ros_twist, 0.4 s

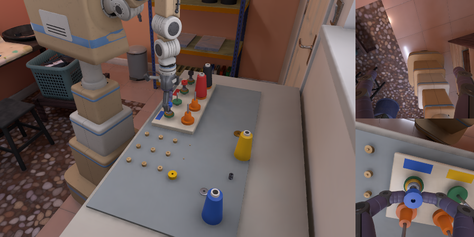R -60 -527 937, 0 0 -100, 90 44 0, 20, tips 0 -21 130, 0 16 130. L 455 134 1057, 0 0 -100, 0 -100 0, 126, tips 0 75 146, 0 -74 147. Base. Camera -696 -1009 1480, 66 45 -60, 57 -82 0

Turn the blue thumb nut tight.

right_twist: {linear: {x: 0.003, y: -0.006, z: -0.001}, angular: {x: -0.02, y: 0.00, z: -2.07}}
right_gripper: {position: 0.005}
right_thumb: {thumb_x: 0.000, thumb_y: 0.000, thumb_z: 0.000}
right_index: {index_x: 0.000, index_y: 0.000, index_z: 0.000}
left_twist: {linear: {x: 0.000, y: 0.000, z: 0.000}, angular: {x: 0.00, y: 0.00, z: 0.00}}
left_gripper: {position: 0.126}
left_thumb: {thumb_x: 0.000, thumb_y: 0.000, thumb_z: 0.000}
left_index: {index_x: 0.000, index_y: 0.000, index_z: 0.000}
cmd_vel: {linear: {x: 0.000, y: 0.000}, angular: {z: 0.000}}
